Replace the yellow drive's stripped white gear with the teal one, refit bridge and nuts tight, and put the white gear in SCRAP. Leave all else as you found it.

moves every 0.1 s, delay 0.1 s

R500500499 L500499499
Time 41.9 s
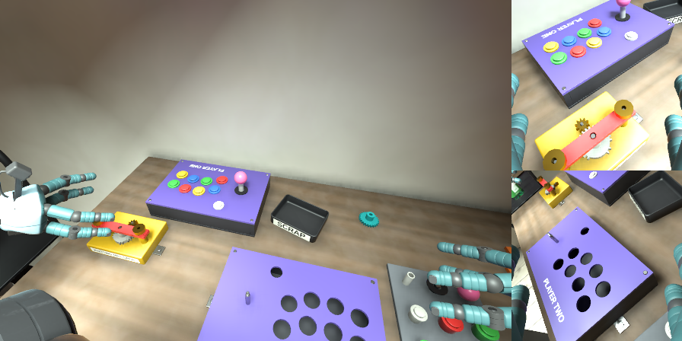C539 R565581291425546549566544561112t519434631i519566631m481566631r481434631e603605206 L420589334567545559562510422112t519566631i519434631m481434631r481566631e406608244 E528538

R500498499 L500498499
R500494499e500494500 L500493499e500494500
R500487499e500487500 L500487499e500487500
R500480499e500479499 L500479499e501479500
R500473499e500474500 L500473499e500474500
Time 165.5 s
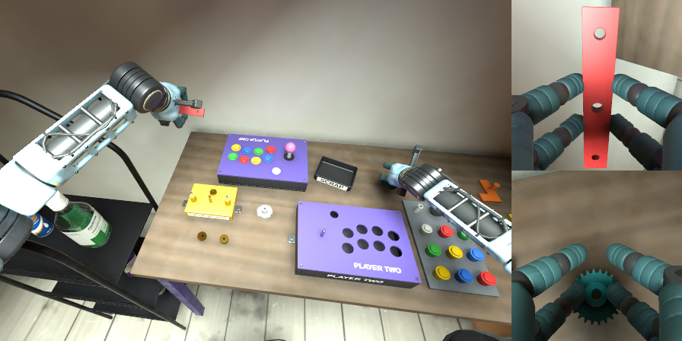C551 R612652368526570567593500463013t519485631i519515631m481515632r481484631e611591259 L448601385501571570488570429016t519517630i519485631m481484630r481516631e406575282 E493550

Rm500496498
hold
hold
hold
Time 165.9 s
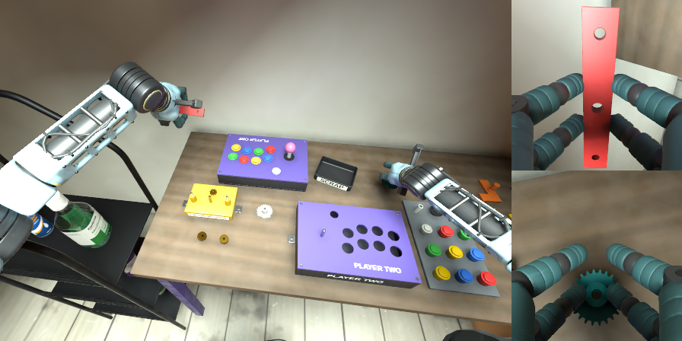C551 R612651368526570567593500463013t519485631i519515631m481515631r481484631e611591259 L448601385501571570488570429016t519517630i519485631m481484630r481516631e406575282 E493550

R495492498500498500500
R489484498499497500500r500505498
R481475497499496500500m500495498
R473468496499495500500r500506499
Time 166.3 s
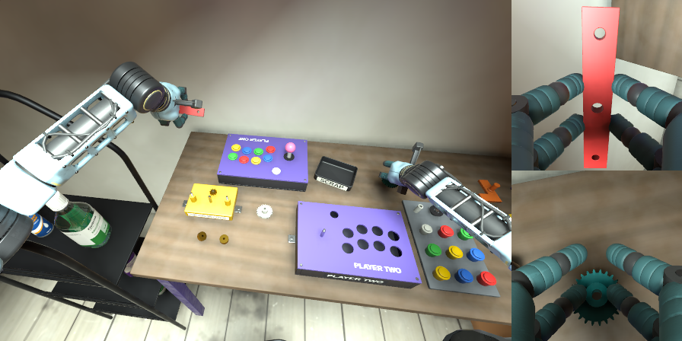C551 R609648368525570567594500465013t519485631i519515631m481516631r481484631e612589259 L448601385501571570488570429016t519517630i519485631m481484630r481516631e406575282 E493550

R461466495499495500500
R448469493500494500500e500497504
R436478492500494500500e493507508
R428487491500494500500e485516511
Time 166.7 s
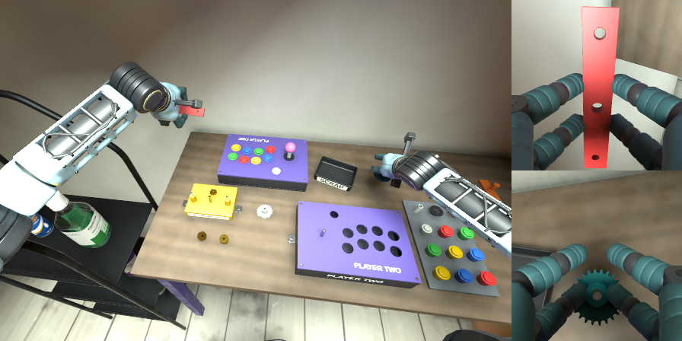C551 R595639367521571568596500471013t519485631i519515631m481516631r481485632e613588259 L448601385501571570488570429016t519517630i519485631m481484630r481516631e406575282 E493550

R423493490499494501500r500506498e478524513
R420496490499494501500e472527515
R419498490500494501500m500494499e468528517
R419498490500494500500e464527518
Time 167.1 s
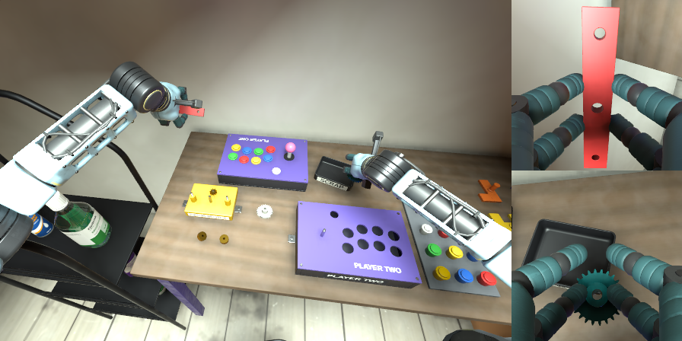C551 R571637364516571568597500477013t519485631i519515631m481516631r481485632e605595263 L448601385501571570488570429016t519517630i519485631m481484630r481516631e406575282 E493550

R419498490500494500500e461526519
R419498490500494500500e458524519
R419499490500494500500m500493498e455522519
R420499490501493501500r500506497e453519519
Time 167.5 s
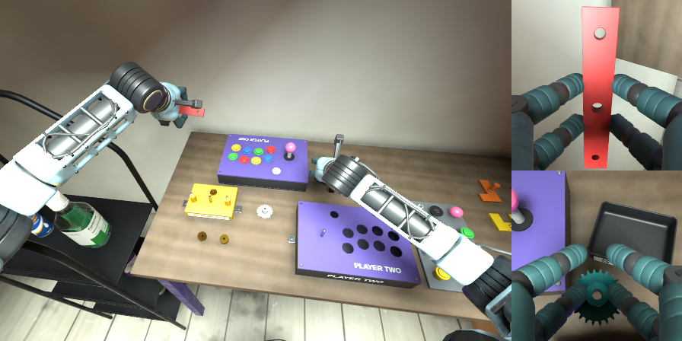C551 R546637362512571569599500483013t519485631i519515631m481516632r481485632e593603269 L448601385501571570488570429016t519517630i519485631m481484630r481516631e407575282 E493550

R420499489501493501500m500493497e451517518
R420499489501493500500e449514518
R420498489500494500500e446510517
R420498490500494500500r500507498e444506517
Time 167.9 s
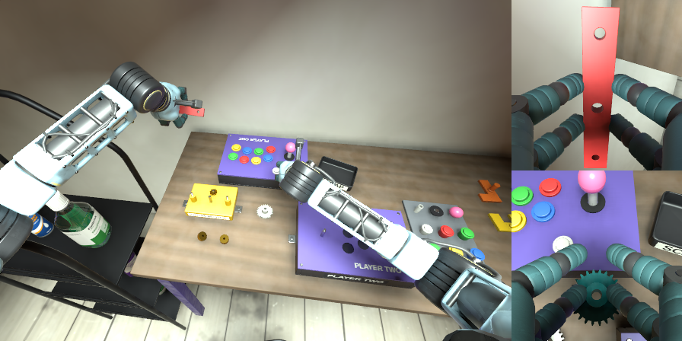C551 R521637359508571570599500490013t519485631i519515631m481515631r481484631e578608275 L448601385501571570488570429016t519517630i519485631m481484630r481516631e407575282 E493550

R420498490501494501500e443503515
R420499489501494501500e442500513
R420499489501494501500e441497511
R421498489501494500500e440493509
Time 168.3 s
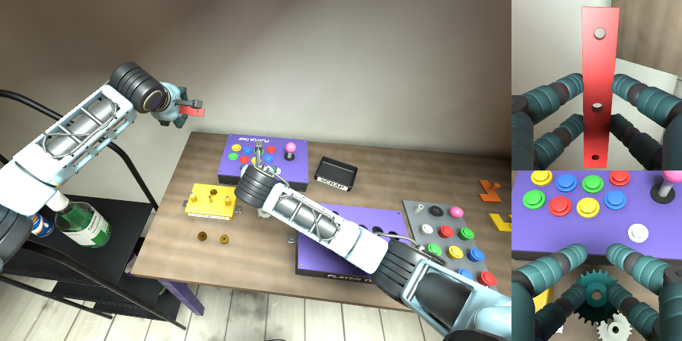C551 R496637356503571571600500495013t519485631i519515631m481515631r481484631e560609279 L448601385501571570488570429016t519517630i519485631m481484630r481516631e407575282 E493550

R424498489501494500500r500508498e441489507
R430500490501494500500e444487504
R440505491e452486501
R452511493500496501500
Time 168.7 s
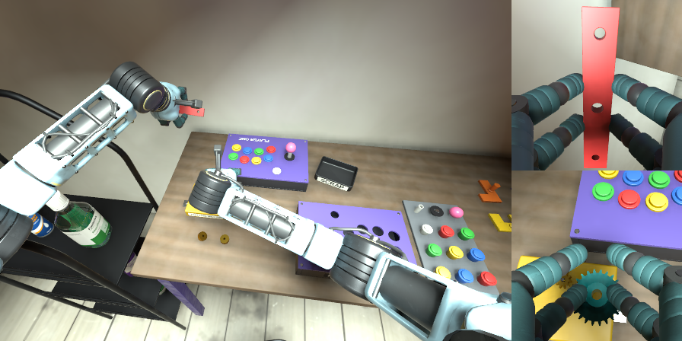C551 R473638354500570571600499501013t519485631i519515631m481515631r481485631e542605281 L448601385501571570488570429016t519517630i519485631m481484630r481516631e407575282 E493550

R469516494
R484518497
R495514498r500508497
hold
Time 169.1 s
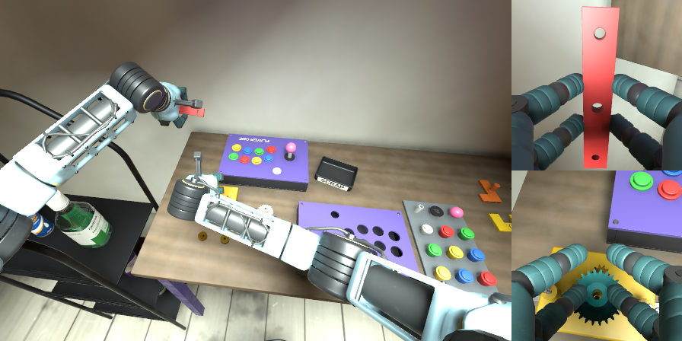C551 R465643353498570571600500503013t519485631i519515631m481515631r481485631e535603280 L448601385501571570488570429016t519517630i519485631m481484630r481516631e407575282 E493550

Rm500492498
hold
Rm500492497
hold
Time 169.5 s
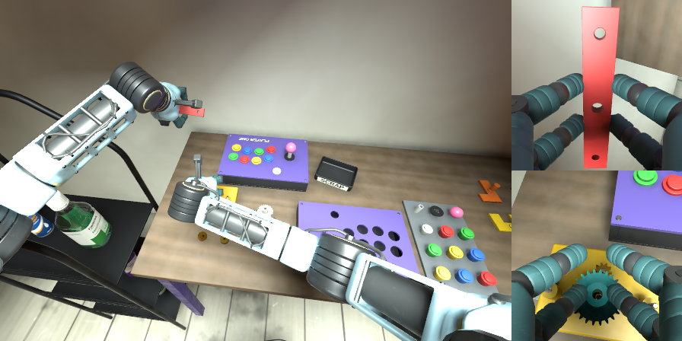C551 R465644353498570571600500503013t519485631i519515631m481516631r481485631e535604280 L448601385501571570488570429016t519517630i519485631m481484630r481516631e407575282 E493550

hold
hold
R503500499
hold
R503500500
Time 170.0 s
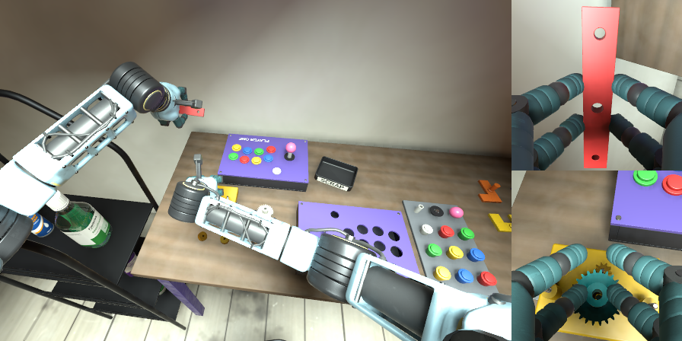C551 R465644353498570571600500503013t519485631i519515631m481515631r481485631e535604280 L448601385501571570488570429016t519517630i519485631m481484630r481516631e407575282 E493550

Rm500491497
hold
hold
R501499498
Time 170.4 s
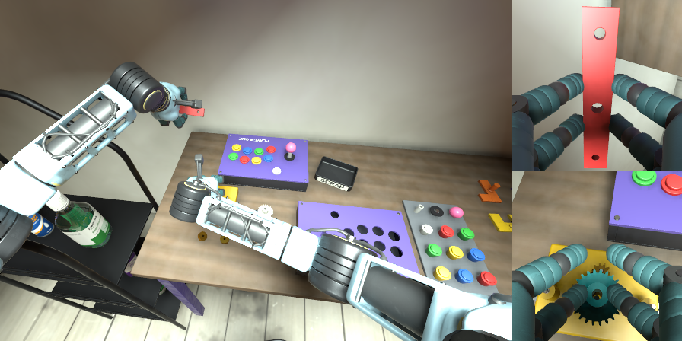C551 R465644353498570571600500503013t519485631i519515631m481515631r481485631e536604280 L448601385501571570488570429016t519517630i519485631m481484630r481516631e407575282 E493550

R501500498
R501503497
R501506498
R501508498
R501509499
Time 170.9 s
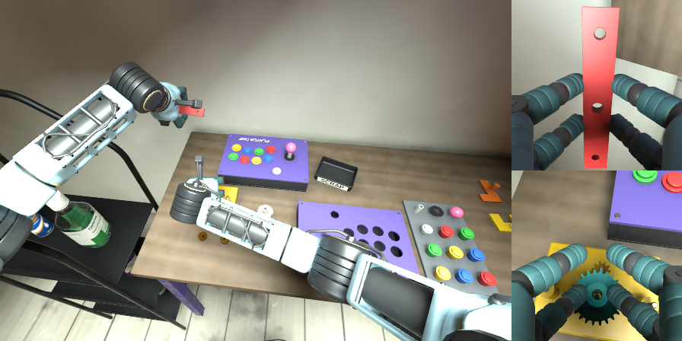C551 R465645353498570571600500503013t519485631i519515631m481515631r481485631e535604279 L448601385501571570488570429016t519517630i519485631m481484630r481516631e407575282 E493550

R501509499
R501510499 Lm499522490r499475487
R502510499r500508497
R502510499m500490497
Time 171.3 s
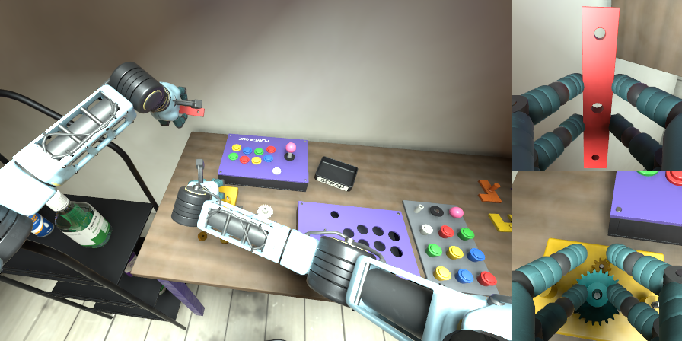C551 R465649353498570571600500503013t519485631i519515631m481515631r481485631e535604279 L448601385501571570488570429016t519517630i519485631m481484630r481516630e407575282 E493550

R501510499
R501510499
R501510499
R501509499
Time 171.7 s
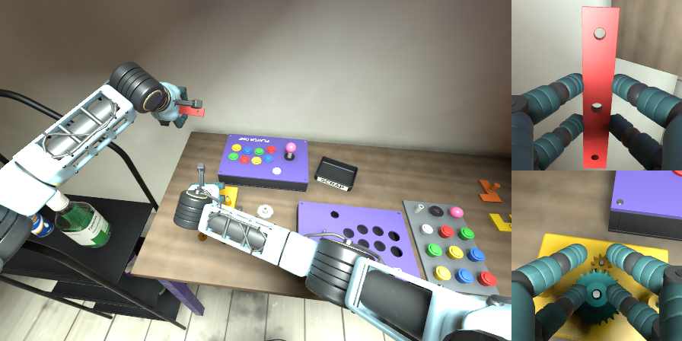C551 R465652353498570571600500503013t519485631i519515631m481515631r481485631e534605278 L448601385501571570488570429016t519517630i519485631m481484630r481516630e407575282 E493550

R501506499
Rt500494500i500505500m500496497r500503497
Rt500492500i500507500m500500497r500500497
R501499499m500501497r500499497
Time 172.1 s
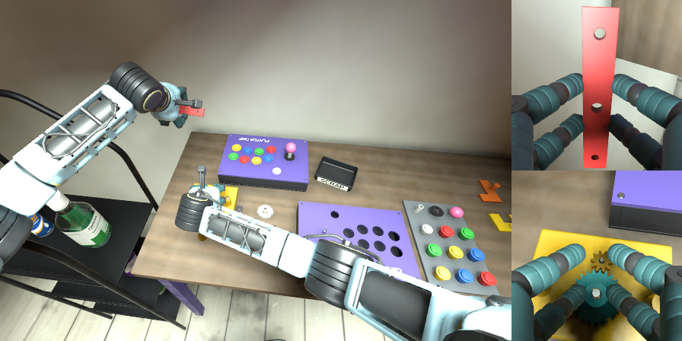C551 R465654353498570571600500503021t519481631i519518631m481515630r481484630e534605278 L448601385501571570488570429016t519517630i519485631m481484630r481516630e407575282 E493550

Ri500504500m500502498r500498498
Rm500503500r500498500
Rm500504501r500497501
Rm500505502r500496502
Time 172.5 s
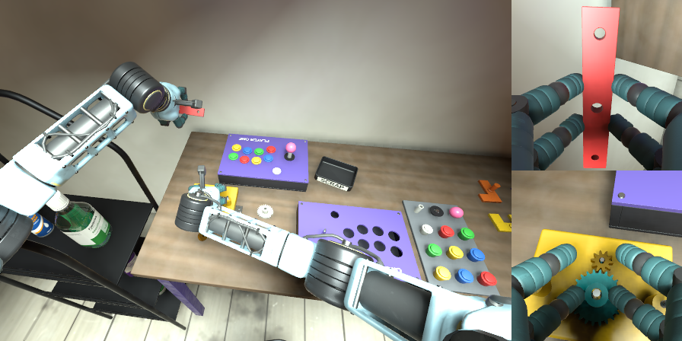C551 R465654353498570571600500503028t519477631i519522631m481518629r481481629e534605278 L448601385501571570488570429016t519517630i519485631m481484630r481516630e407575282 E493550

hold
hold
R501493499
R501485499r500499501
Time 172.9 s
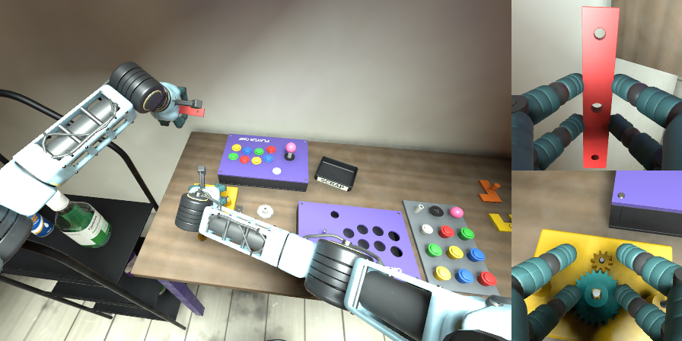C551 R465653353498570571600500503029t519477631i519522631m481522631r481479630e534605278 L448601385501571570488570429016t519517630i519485631m481484630r481516630e407575282 E493550

R502475499e506498506
R505466499e509498508
R514459498500499500500e518500509
R525455496499498500500e528504508 L502500498499500500500
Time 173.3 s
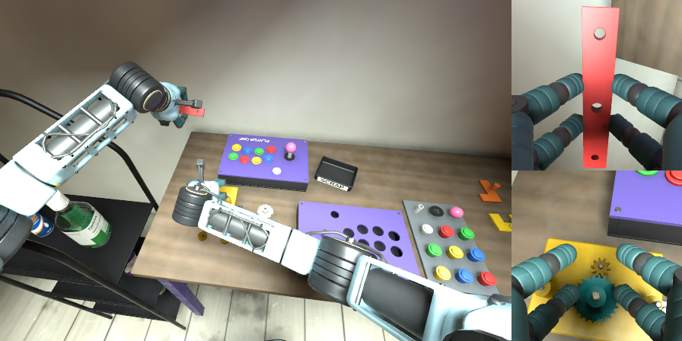C551 R466644353497570571600500504029t519477631i519522631m481522631r481478631e537605280 L448601385501571570488570429016t519517630i519485631m481484630r481516630e407575282 E493550

R542458494e542508505 L504504494494500500500
R557464492499497499500e553510502 L507510489488500500500
R569470492499497499500e562510498 L511517482483500501500
R574475491498497499500e566508494 L514525476481500501500
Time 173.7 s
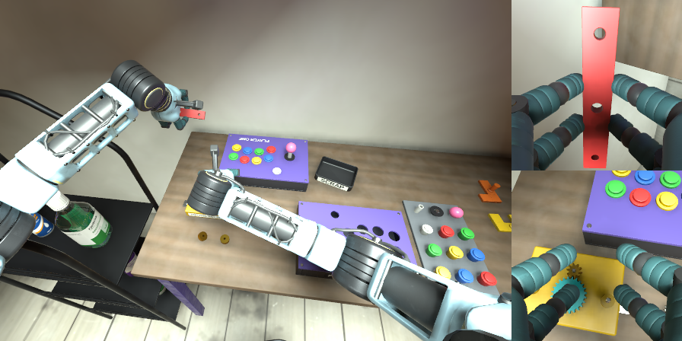C551 R481633351495571570600501507029t519477631i519522631m481522631r481478631e552608280 L449604382501578563488563423016t519517630i519484631m481484630r481516630e409575283 E493550

R577478491498497499500e567504491 L517533469479500501500
R577479490498497499500e567499488 L519540464478500500500
R577479490498497499500e567494485 L521544461477500500500
R576480490498497499500e567489482 L522546459477500500500
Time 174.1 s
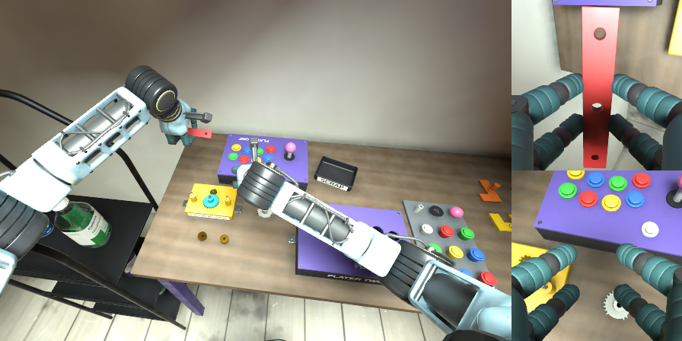C551 R504626348492573568599501510029t519477631i519522631m481522631r481478631e573608277 L454615372501590544487544411016t519517630i519484631m481484630r481516630e412577284 E493550

R574480491498497499500e565484480 L523548458477500500500
R570482491498497499500e562479479 L522549458477500500500
R563483492 L521550461478500500500t500488496i499522490m499523489r499476488
R555485493499497499500t500498500i500502500m500502501r500498500 L518550464478500500500
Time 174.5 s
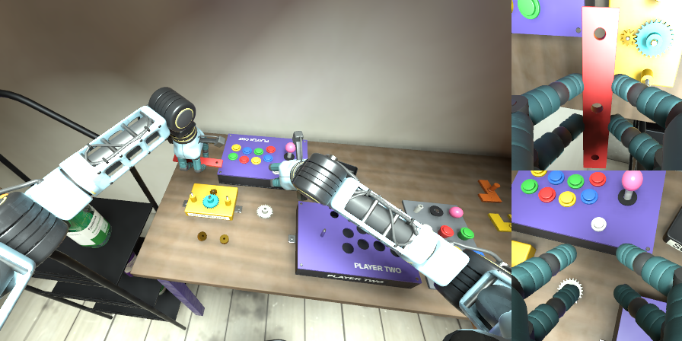C551 R526620345490574566599501514029t519477631i519522631m481522631r481478631e593603270 L461631359500598521487521403016t519517630i519485631m481484630r481516630e417581284 E493550

R544488494499497499500 L514547472481500500500
R534490495498497499500m500502500 L510543479484500500500
R521493496 L506535488489500500500
L502528493
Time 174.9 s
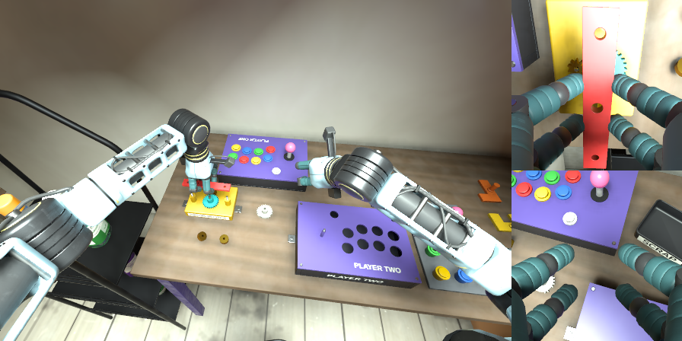C551 R538617344489575565599500517032t519476631i519524631m481524631r481476631e603597265 L465645351500600502487502401016t519517630i519485631m481484630r481516630e424585285 E493550

L500517497
R501499499
hold
hold
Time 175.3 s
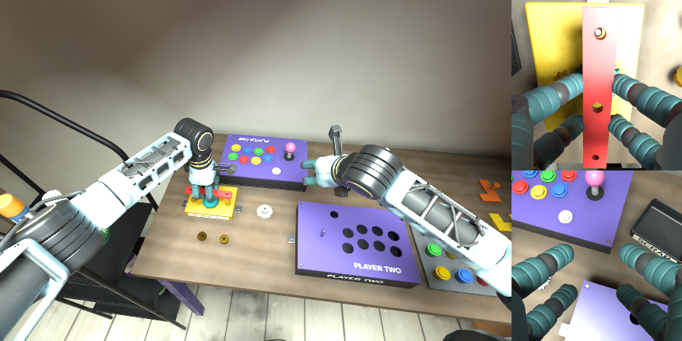C551 R539617344489575565599500517032t519475631i519524631m481524631r481476631e604596264 L465650351500600500487500401016t519517630i519485631m481484630r481516630e426586285 E493550

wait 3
R498500499
L498499498
R498500498
hold
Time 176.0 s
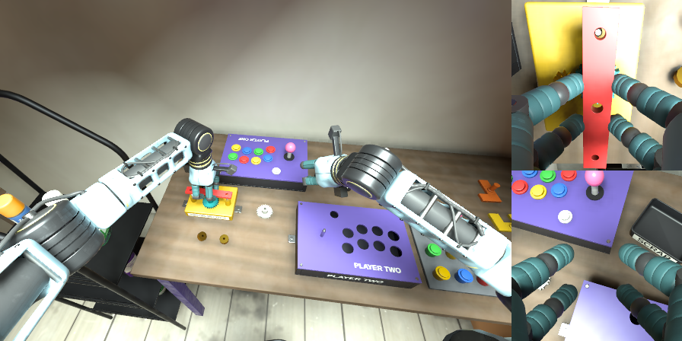C551 R539617344489576565599500517032t519475631i519524631m481524631r481476631e604596264 L465650351500600500487500401016t519517630i519485631m481484630r481516630e426586285 E493550

hold
R499499499
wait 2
L499500499500499500500
L500501500500497500500
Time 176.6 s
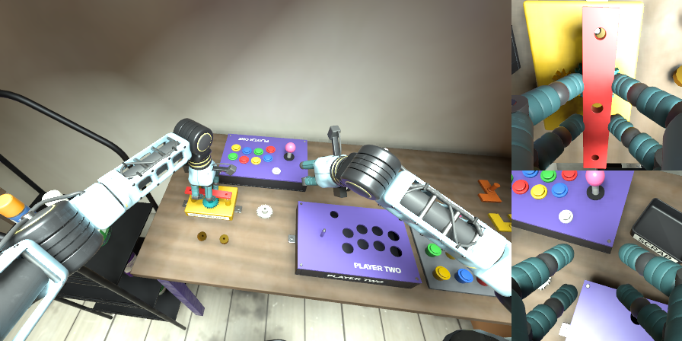C551 R538617344489576565599500517032t519475631i519524631m481524631r481476631e604596264 L465650350500600500487500401016t519517630i519485631m481484630r481516630e426586285 E493550

L500503500
L500504499
L500506499
L500507498
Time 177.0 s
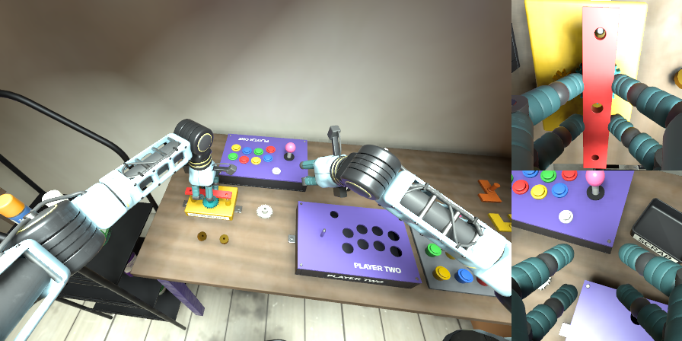C551 R538617344489576565599500517032t519475631i519524631m481524631r481476631e604596264 L465651351500600500490500401016t519517630i519485631m481484630r481516630e426587285 E493550

L500508499
L499508499
L499507499
L499507499
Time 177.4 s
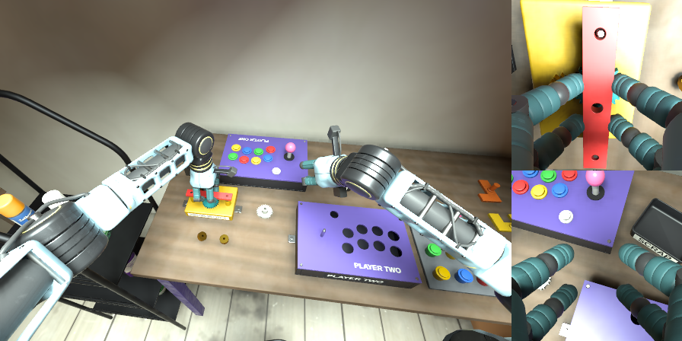C551 R538617344489575565599500517032t519475631i519524631m481524631r481476631e604596264 L465654351500600500490500401016t519517630i519485631m481484630r481516630e427587285 E493550

hold
Lt500491497i499517493m499517492r499481492
Lt500497499i500506498m500506498r500493498
Lt500501500i500499500m500499500r500501500
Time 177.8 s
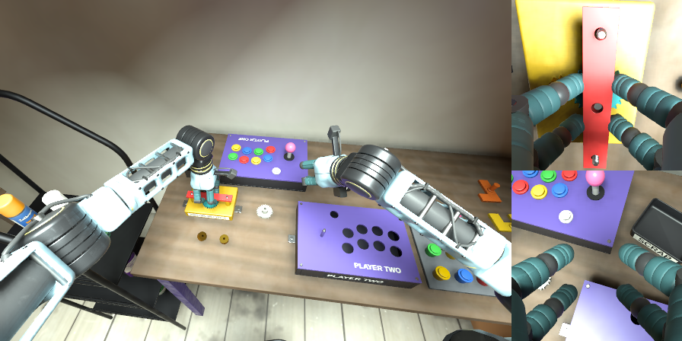C551 R538617344489575565599500517032t519475631i519524631m481524631r481476631e604596265 L465655351500600500490500401017t518517630i519484631m481483630r481516630e428588285 E493550

Lt500503500i500497500m500497500r500503500
Lt500505500i500495500m500495500r500505500
Lt500508500i500490500m500492500r500508500
L500499498t500505500i500492500
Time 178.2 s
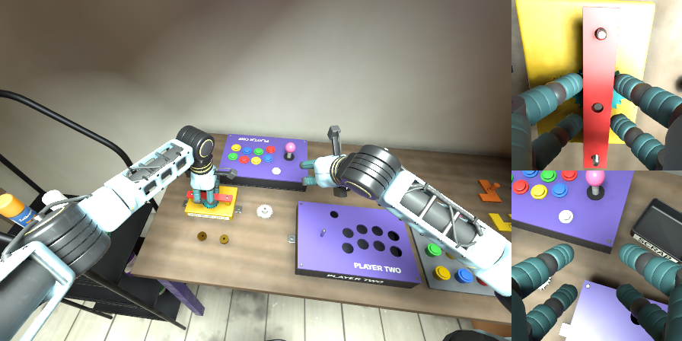C551 R538617344489576565599500517032t519475631i519524631m481524631r481476631e604596264 L465655351500600500490500401025t518522630i519480631m481479631r481520631e428588284 E493550

Li500495500
hold
hold
L499493499i500501500r500499500
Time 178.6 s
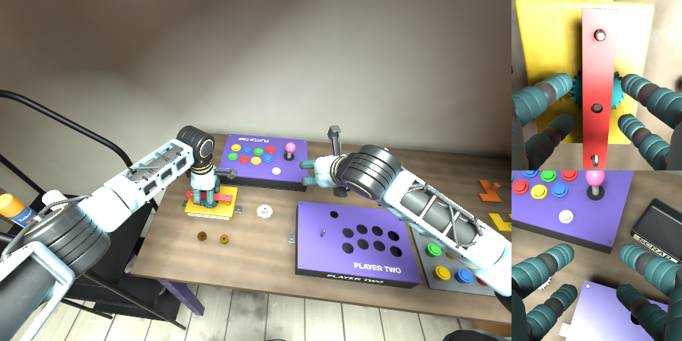C551 R538617344489575565599500517032t519475631i519524631m481524631r481476631e604596264 L465655351500600500490500401036t518526630i519474631m481474631r481526631e428588284 E493550

L499486498t500494499i500511498m500510498r500489498
L501477496500496500500t500499500i500502500m500502500r500498500
L505471490500491500500t500492498i500514496m500513497r500487496
L513472478500484500500t500502501i500496501m500497501r500504501e486500497
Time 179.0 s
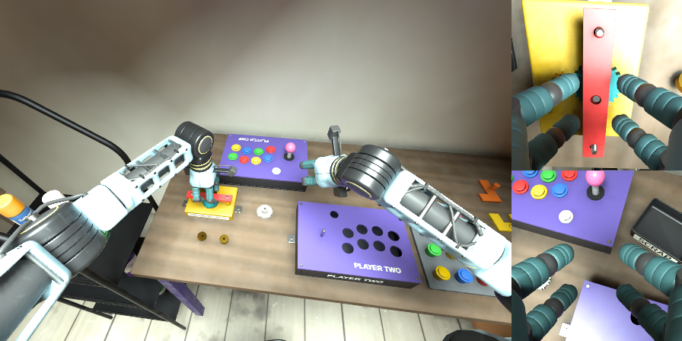C551 R538617344489575565599500517032t519475631i519524631m481524631r481476631e604596264 L465649350500600500493500400025t519522630i519480630m481480630r481520630e426587284 E493550

L520478465500480500500e485506492
L528487452500476500500e487513488
L532495444500475500500
L532509444499473500500i500499500
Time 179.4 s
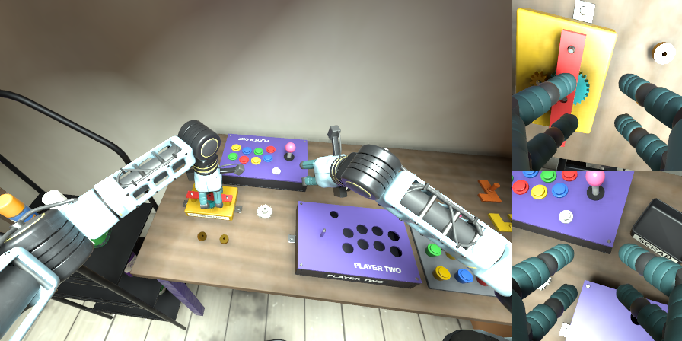C551 R539617344489575565599500517032t519475631i519524631m481524631r481476631e604596264 L473644338500600501516501401032t518524631i519476631m481476631r481524631e421590281 E493550

L529521449499473500500
L521533463499473500500
L512539478499475499500
L505538490500478499500
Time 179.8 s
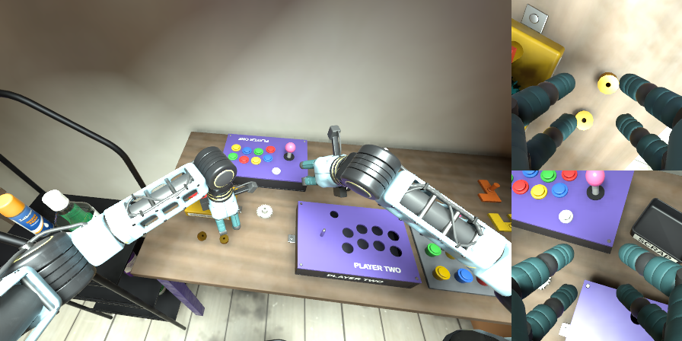C551 R538617344489575565599500517032t519475631i519524631m481524631r481476631e604596265 L480652325500600500544500410032t518524631i519476631m481476631r481524631e422598276 E493550

L500533496500483500500
L499521499500489500500
L499511499
hold
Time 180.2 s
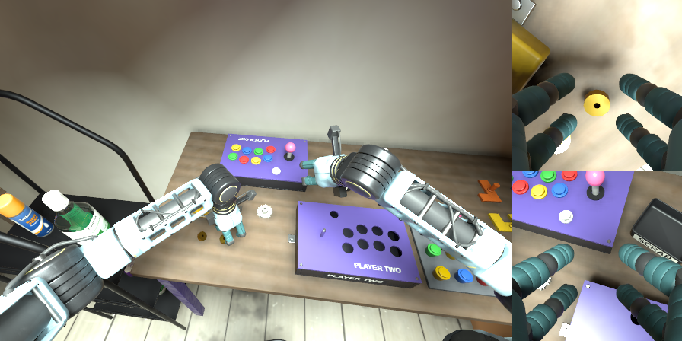C551 R538617344489576565599500517032t519475631i519524631m481524631r481476631e604596265 L480661325500600499557500418032t518524631i519476631m481476631r481524631e424601273 E493550

L499501499
hold
hold
L499505499
L500510499
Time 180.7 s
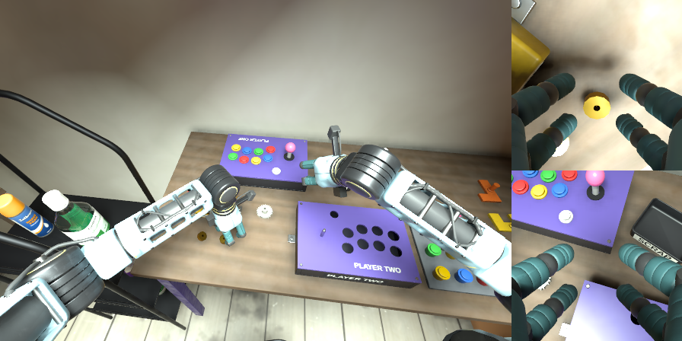C551 R538617344489575565599500517032t519475631i519524631m481524631r481476631e604596265 L480661325500600500557500418032t518524631i519476631m481476631r481524631e424601273 E493550

L500513499
L500513499
L499511499
L499509499t500495500i500505500m500504500r500495500
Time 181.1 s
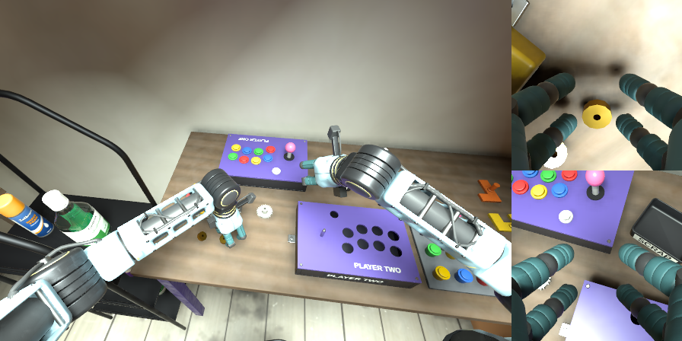C551 R538617344489576565599500517032t519475631i519524631m481524631r481476631e604596265 L480665325500600499557500418032t518524631i519476631m481476631r481524631e425602272 E493550

L499506499501499500500
L499503499501498500500t500495500i500505500m500504500r500495500
Lt500497500i500504500m500504500r500496500
L500499499500498500500t500492498i500512496m500512497r500487496
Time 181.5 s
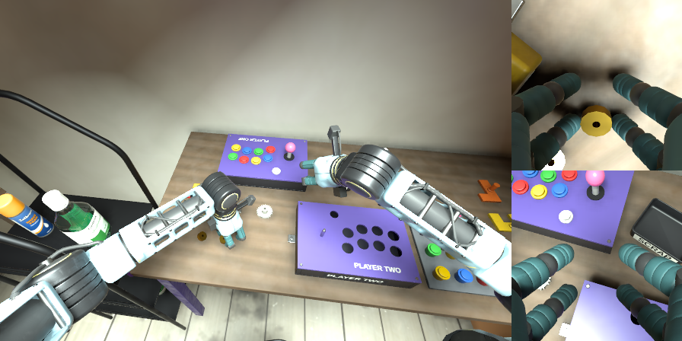C551 R538617344489575565599500517032t519475631i519524631m481524631r481476631e604596265 L480667325500600500558500419021t518519631i519481631m481480631r481520631e425602272 E493550

Lt500483493i500526488m500526489r500474488
Lt500480490i500531482m500533482r500467481
Lt500506502i500491503m500501500r500500501
L499499499t500510504i500486506m500501501
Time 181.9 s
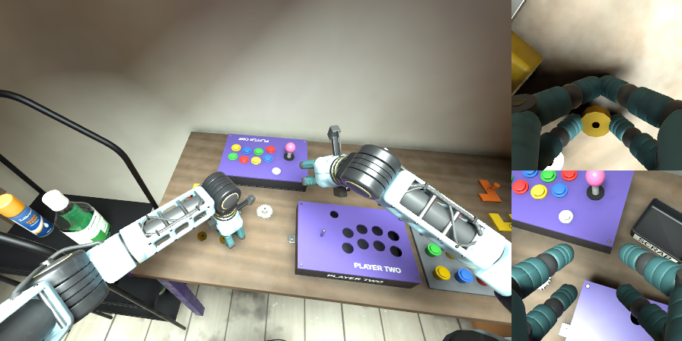C551 R538617344489576565599500517032t519475631i519524631m481524631r481476631e604596265 L480667325500600500559500420000t519509627i519496625m481482631r481517631e426602272 E493550

Li500486506
L499494499m500503500
L499488500500499500500i500497501r500497499
L498478501500491500500m500504499
